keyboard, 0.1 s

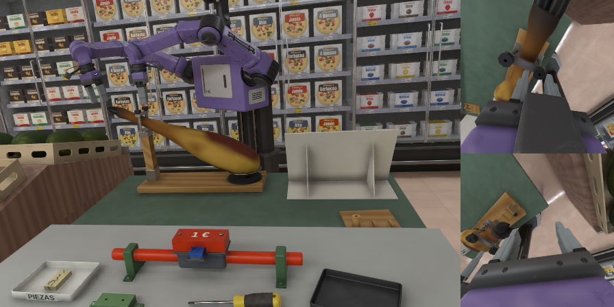R -588 188 1583, 16 99 6, -78 9 62, 72. L -385 206 1545, 0 100 0, -7 0 100, 34. Base. Camera 1383, -3 29 96, 100 9 0

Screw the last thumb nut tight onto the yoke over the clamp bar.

R> d6 f1 s3 i1 e4 l1 L> s2 q4
